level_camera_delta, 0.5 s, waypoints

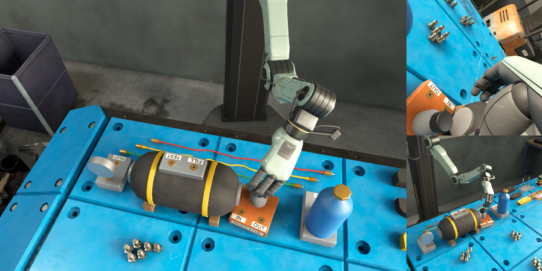R 153 796 446, -31 94 14, -41 0 -91, 75, tips 20 9 149, 27 103 150, 5 103 150, -16 104 145. Base. Camera 1790, -2 80 60, 100 3 0

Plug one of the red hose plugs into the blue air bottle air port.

R500553502500500500499t500500500i500500500m500500500r500500500 B500500500
